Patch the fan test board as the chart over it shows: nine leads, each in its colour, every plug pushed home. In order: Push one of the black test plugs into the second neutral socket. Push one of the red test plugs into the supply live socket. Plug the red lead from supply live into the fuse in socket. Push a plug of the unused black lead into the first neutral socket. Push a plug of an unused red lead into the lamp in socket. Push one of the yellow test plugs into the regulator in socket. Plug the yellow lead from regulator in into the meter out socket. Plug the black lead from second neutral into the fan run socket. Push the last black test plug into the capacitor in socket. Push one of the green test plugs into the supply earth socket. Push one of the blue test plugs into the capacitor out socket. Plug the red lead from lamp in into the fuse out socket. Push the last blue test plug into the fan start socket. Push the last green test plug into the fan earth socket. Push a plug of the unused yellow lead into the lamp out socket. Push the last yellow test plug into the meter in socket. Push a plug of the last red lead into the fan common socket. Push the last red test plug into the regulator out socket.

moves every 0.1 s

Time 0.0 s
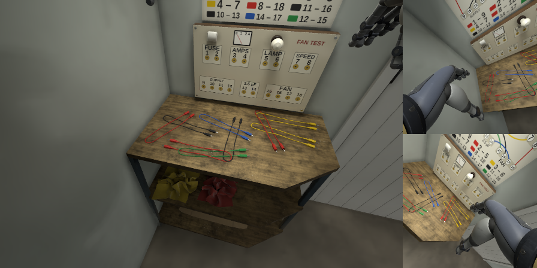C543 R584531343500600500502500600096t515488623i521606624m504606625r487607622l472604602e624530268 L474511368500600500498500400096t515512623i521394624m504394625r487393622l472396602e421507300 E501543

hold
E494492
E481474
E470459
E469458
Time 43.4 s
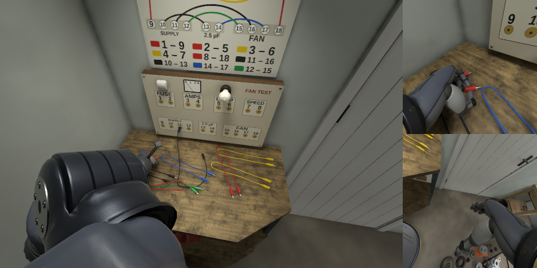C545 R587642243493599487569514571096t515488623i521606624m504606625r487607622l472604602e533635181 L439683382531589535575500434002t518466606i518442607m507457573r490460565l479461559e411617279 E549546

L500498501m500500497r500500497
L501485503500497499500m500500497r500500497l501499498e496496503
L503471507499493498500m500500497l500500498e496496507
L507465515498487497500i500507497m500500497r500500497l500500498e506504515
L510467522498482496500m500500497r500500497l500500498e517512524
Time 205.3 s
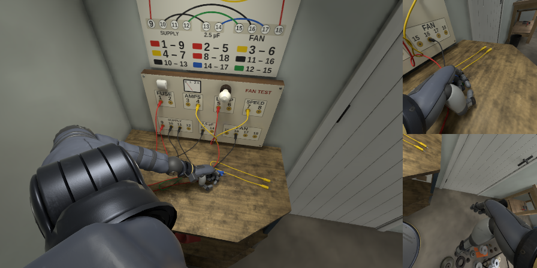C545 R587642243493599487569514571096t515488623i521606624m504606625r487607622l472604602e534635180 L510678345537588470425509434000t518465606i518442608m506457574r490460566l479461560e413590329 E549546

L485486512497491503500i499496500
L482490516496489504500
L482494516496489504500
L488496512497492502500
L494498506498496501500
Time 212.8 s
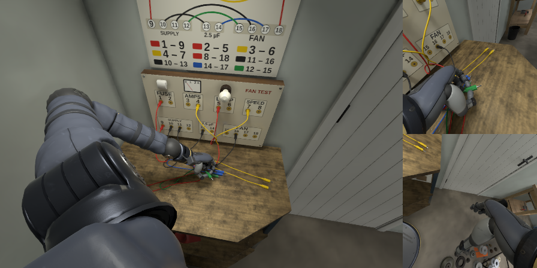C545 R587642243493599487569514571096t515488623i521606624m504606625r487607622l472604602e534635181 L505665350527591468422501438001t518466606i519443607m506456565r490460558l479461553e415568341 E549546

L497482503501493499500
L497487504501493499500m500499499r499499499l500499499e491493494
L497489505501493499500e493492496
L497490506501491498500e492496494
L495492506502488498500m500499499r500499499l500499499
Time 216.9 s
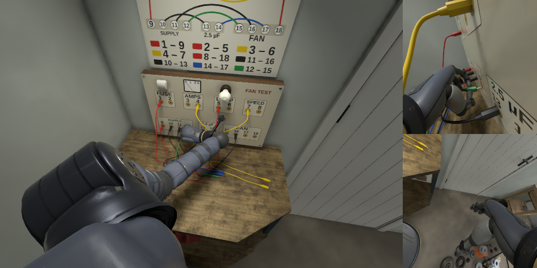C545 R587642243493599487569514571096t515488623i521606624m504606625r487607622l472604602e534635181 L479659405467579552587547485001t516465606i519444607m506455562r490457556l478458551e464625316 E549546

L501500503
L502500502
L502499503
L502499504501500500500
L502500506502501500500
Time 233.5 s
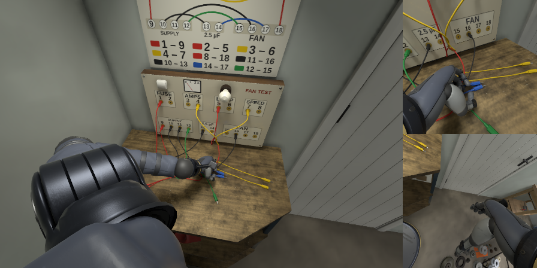C545 R587642243493599487569514571096t515488623i521606624m504606625r487607622l472604602e534635181 L513673356546588489478500403007t518469606i518438608m507457574r490459566l478461560e413596325 E549546

L505505501507498499500
L508509502513497498500e506530475
L510511501516496497500e509536468
L511511501516495497500
L508513500512496498500
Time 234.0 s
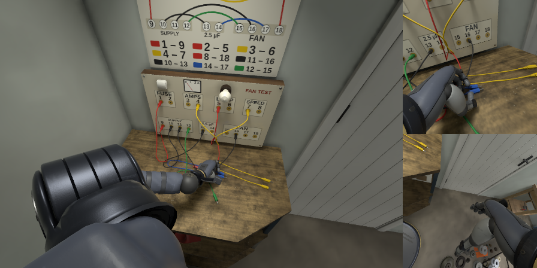C545 R587642243493599487569514571096t515488623i521606624m504606625r487607622l472604602e534635181 L517677358549586511484521404007t518469606i518438608m507457574r490459566l478461560e417610313 E549546

L505513501508498499500
L502510501
L501507500
L500504499500501500500
L500503498500502500500
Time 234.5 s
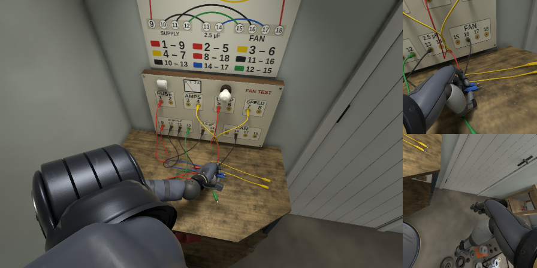C545 R587642243493599487569514571096t515488623i521606624m504606625r487607622l472604602e534635181 L519681358550585517485528405006t518468606i518438608m507457574r490459566l478461560e420616307 E549546

L500503498500504500500
L499503497499505500500
L499504496498506501500
L499503495497507501500t498502501
L498503495496507501500
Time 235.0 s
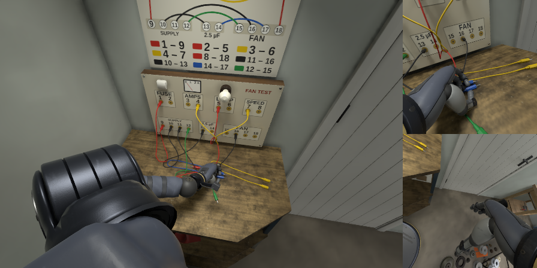C545 R587642243493599487569514571096t515488623i521606624m504606625r487607622l472604602e534635181 L519682356551586509475525406004t519466606i518438608m507457574r490459566l478461560e418613310 E549546

L498503495497507501500t498504502i500499500
L498503495497507501500t498504502
L498503494496507502500t498504502
L498503494494507502500t497504501
L498503494493508503500
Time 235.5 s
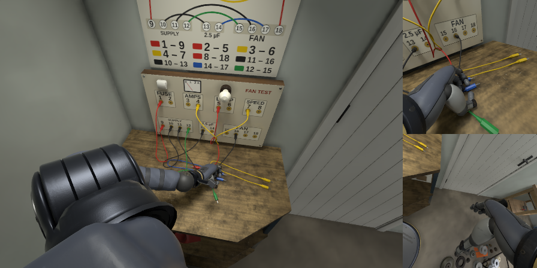C545 R587642243493599487569514571096t515488623i521606624m504606625r487607622l472604602e534635181 L518682353549587496463517409007t517469607i518437608m507457574r490459566l478461560e416607317 E549546

L497504494489509505500i500501500
L496505493486509507500
L496504497489506505500t499502501
L496503499
Lt499502501
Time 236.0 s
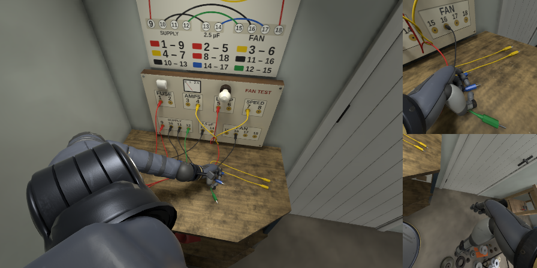C545 R587642243493599487569514571096t515488623i521606624m504606625r487607622l472604602e534635181 L516683351541588478453500412007t517469606i518438608m507457574r490459566l478461560e419596330 E549546

Lt500502501i500501500
Lt500499500i500503499m500500499r500500499l501500499
Lt501496499i501505498m500500497r500500497l501500497
Lt501495498i501506497
Lt500496499i501504499m500500497r500500497
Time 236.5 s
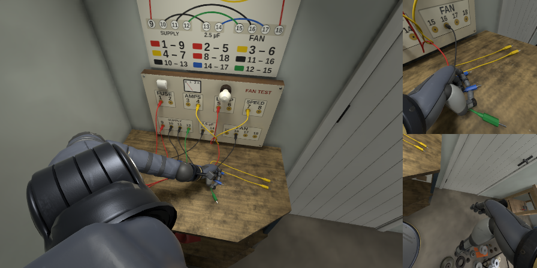C545 R587642243493599487569514571096t515488623i521606624m504606625r487607622l472604602e534635181 L516683351541589478453500412002t518466605i519442606m507457571r490460564l479461557e419596330 E549546

L500501500t499500501i500500501m500500497r500500497l501499497
Lt499502501i499498501m500500497l500499498
Lt499501501i499499501m500499499r500499499l500499500
Lm500500502r500500501l500500502
Lt499499500i500501500r500500502
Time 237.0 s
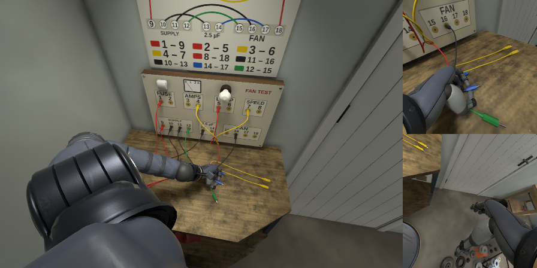C545 R587642243493599487569514571096t515488623i521606624m504606625r487607622l472604602e534635181 L516683351541588478453500412003t518467606i518441607m507457570r490459562l479460556e419596330 E549546

L501501501t500496499i501504499
L501500501t500493497i501507497m500499498r499499498l500500498
L501501501t500492497i501507497m500500497r500500497
Lt500494498i501506498r500500497
Lt500496499i500503499m500500497r500499497l501499498
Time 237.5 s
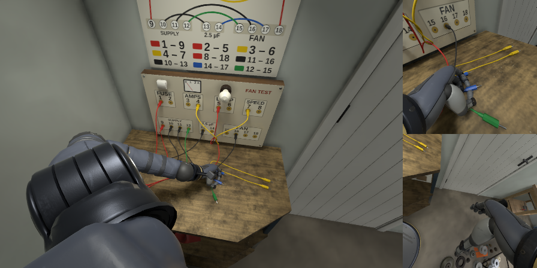C545 R587642243493599487569514571096t515488623i521606624m504606625r487607622l472604602e534635181 L516683351541589478453500412000t518465605i519443607m507457568r490459560l479460555e419596330 E549546

Lt500495499i501504499m500500497r500499497l501499498
Lt500494498i501506498m500500497l500499498
L500497500t500493497i501507497m500500497r500499498l500500498
L500484500t500492496i501508496m500499498l500499498
L501470500t500493497i501506497r499499498
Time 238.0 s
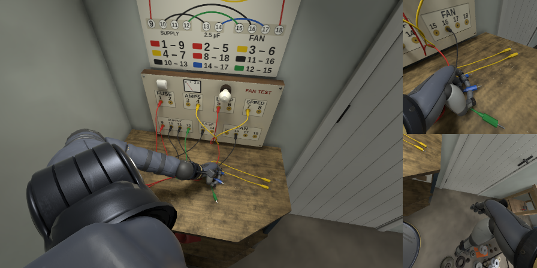C545 R587642243493599487569514571096t515488623i521606624m504606625r487607622l472604602e534635180 L516679351541589478453500412001t517465606i518443607m507456563r490458557l479459551e418594331 E549546

L500464500t501496499i501504499m500499499l500499499e494470515
L499465500499498500500
L499469502497496501500i501504498
L498473504495493502500t500496498m500500501r500500501l500501501
L497476507493489502500
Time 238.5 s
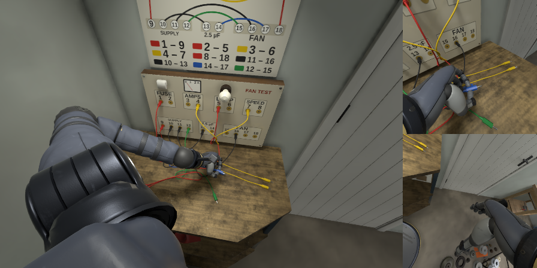C545 R587642243493599487569514571096t515488623i521606624m504606625r487607622l472604602e534635181 L516662352541588478461495408002t518465606i519442608m507455563r490458556l478458551e416580337 E549546

L496480508491486502500
L496484510489483502500
L494488512487480502500
L493491513485478501500
L492494514484476501500
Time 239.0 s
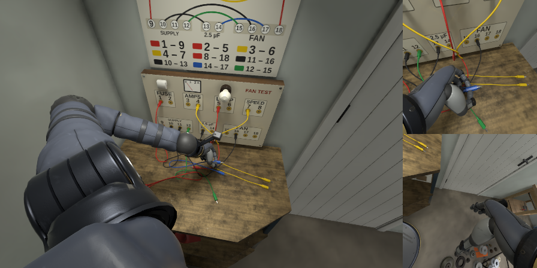C545 R587642243493599487569514571096t515488623i521606624m504606625r487607622l472604602e534635181 L513655358548584473495472404002t517465606i519442608m507455564r490458557l478459552e416574340 E549546

L491496514484475500500
L490497513484476498500
L489499512484476496500
L488502512485476495500
L488504512485476494500
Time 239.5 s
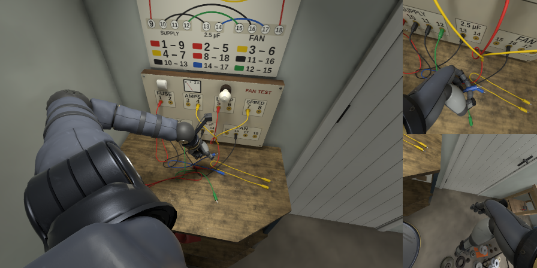C545 R587642243493599487569514571096t515488623i521606624m504606625r487607622l472604602e534635181 L508654365563574475530447421002t517465606i519442608m507455564r490458557l478459552e415570340 E549546

L489503512486476492500
L490504512487475491500
L491504513488475490500
L493502514488476489500
L495501516489476488500
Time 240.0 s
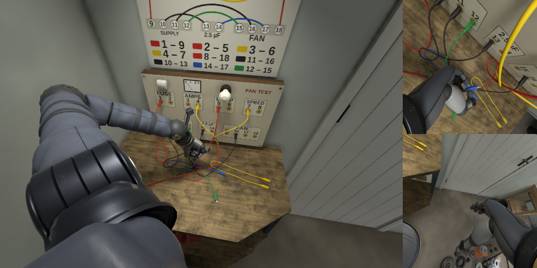C545 R587642243493599487569514571096t515488623i521606624m504606625r487607622l472604602e534635181 L504655373584554494548422459002t517465606i519442608m507455564r490458557l478459552e414566340 E549546

L497501516491476487500
L499502516492477487500
L502502517494479488500
L505502518495482489500e499519494
L507503518496485491500e499527491
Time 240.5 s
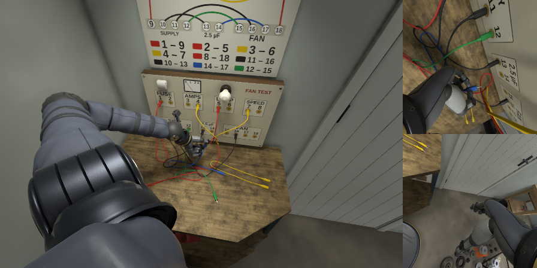C545 R587642243493599487569514571096t515488623i521606624m504606625r487607622l472604602e534635181 L505655384591536522539409487002t517465606i519442608m507455564r490458557l478459552e413571339 E549546

L508504518497488493500e501532490
L511505519499492495500e505535490
L513505519499495497500e510534492
L513506519
L511505517
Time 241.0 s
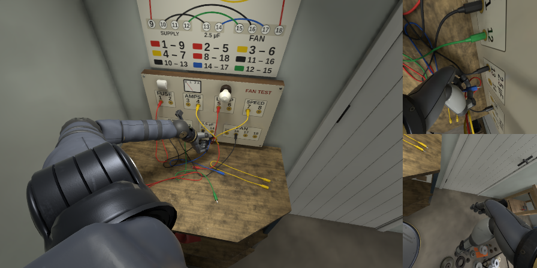C545 R587642243493599487569514571096t515488623i521606624m504606625r487607622l472604602e534635181 L511658394590531531534406494002t517465606i519442608m507455564r490458557l478459552e417587334 E549546

L507502511t501495498
L504500505i501506497
Lt501493497m500500499r500499499
Li501507496l501499499
Lt501492496i501508496
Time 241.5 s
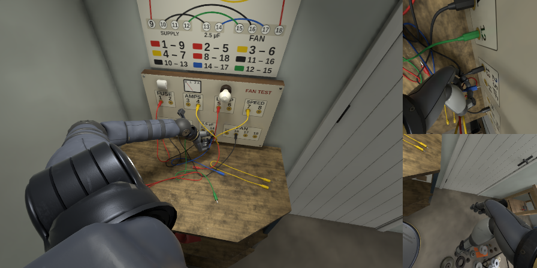C545 R587642243493599487569514571096t515488623i521606624m504606625r487607622l472604602e534635181 L513659396590531532534406494001t517465606i518443608m507455563r490457556l478458551e420590335 E549546

Lt501491496
L500500500
hold
Lt501493496
Lt501496498i501505498
hold
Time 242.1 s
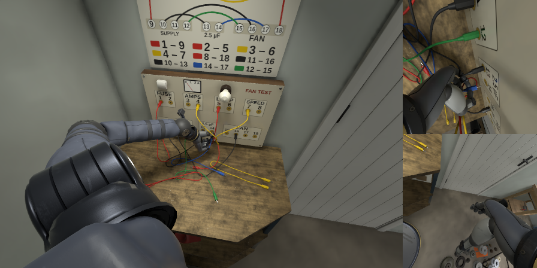C545 R587642243493599487569514571096t515488623i521606624m504606625r487607622l472604602e534635181 L513659396590531532534406493001t517465606i518442608m507455563r490457556l478458551e420590335 E549546

Li501504498
Lm500500501l500501501
L499500503t500494497i501506496
L497499508499499500500t501493497i501507496
L497499508m500500499
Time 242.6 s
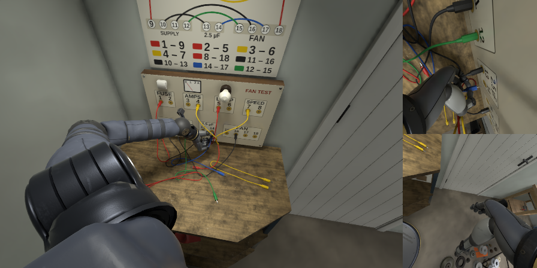C545 R587642243493599487569514571096t515488623i521606624m504606625r487607622l472604602e534635181 L512659397590531532534406494001t517465606i518442608m507455564r490457556l478459551e420590335 E549546

L499500506t501492496i501508496l500499499
L500501504t501491495i502509495
L501500503t501489495i502510495
L501499503t501488494i502511494
L501498503t502487493i503513493
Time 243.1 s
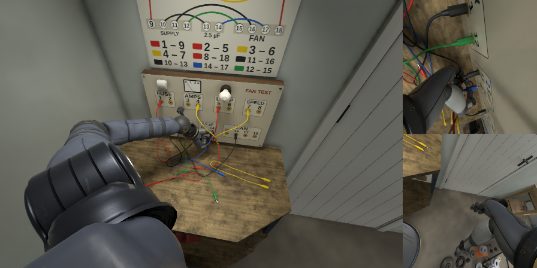C545 R587642243493599487569514571096t515488623i521606624m504606625r487607622l472604602e534635181 L512659400590531532534406495000t517464606i518443608m507455563r490457556l478458551e421590335 E549546

L501498503t502486492i503513492
L501498503
L501499504500499500500
L501499505501498500500
hold
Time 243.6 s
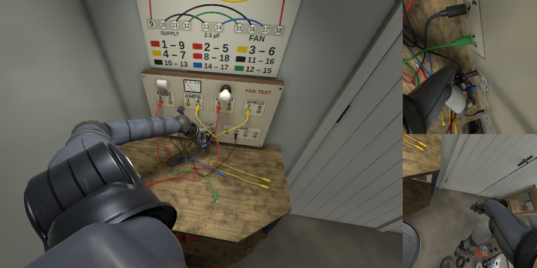C545 R587642243493599487569514571096t515488623i521606624m504606625r487607622l472604602e534635181 L512658401589531534534406495000t517464606i518443608m507455563r490457556l478458551e422591336 E549546

L501499504501499500500
hold
hold
L501498505501499500500
L501498508502497500500t503480488i504519488
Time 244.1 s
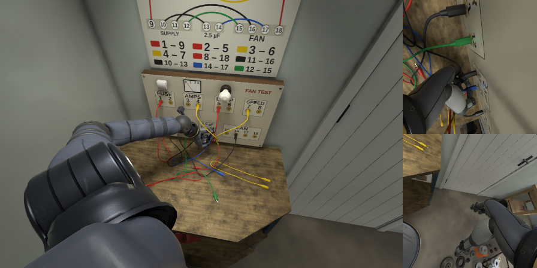C545 R587642243493599487569514571096t515488623i521606624m504606625r487607622l472604602e534635181 L512658402588531535534406495000t517464606i518442608m507455563r490457556l478458551e422592336 E549546

L502498510502496500500t504477485i505521485
L502499512502496500500i505522484
L502499514502496499500
L502499514502496500500
L501498513e505509498
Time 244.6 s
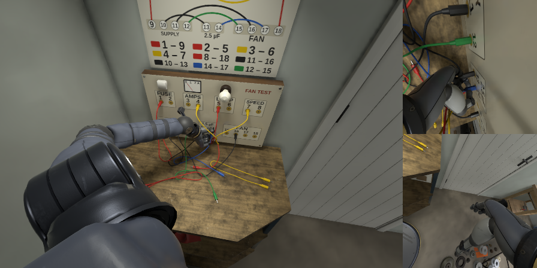C545 R587642244493599487569514571096t515488623i521606624m504606625r487607622l472604602e534635182 L513658405586530542535406496000t515464605i518442608m507455563r490457556l478458551e424595336 E549546

L501499514e505509497
hold
L501499513
hold
hold
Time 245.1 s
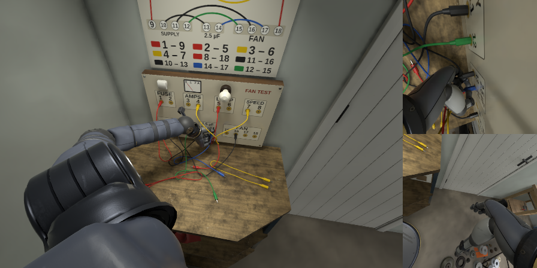C545 R587642244493599487569514571096t515488623i521606624m504606625r487607622l472604602e534635182 L513658405585530543535406496000t515463605i518442608m507455563r490457556l478458551e424597335 E549546

L501499506t506480487i505520486m500500501l500501501e501505497
L500499499500500500500t504489494i502511493m500501505r500500503l500500503e498509491
L495499489t503501500i500500498m499501506r500504506l501502506e492511485
L490497479t502505501i499495500m499502508r500504507e485512478
L487497467t501505501m500500506r500502508e481513471
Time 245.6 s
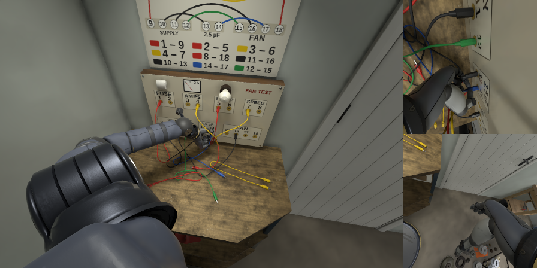C545 R587642243493599486569514571096t515488623i521606624m504606625r487607622l472604602e534635180 L511658399585530543535406496001t518465606i518441607m506457569r490460561l478460556e420601326 E549546

L486496461m500500505r500500505l500500502e481515465
L487497462501500503500t500502500i500499500l500500502e486518462
L490498464501500506500e492521462
L495498466502500511500e501523466
L498498467503500516500m500499501l501500501e510525472
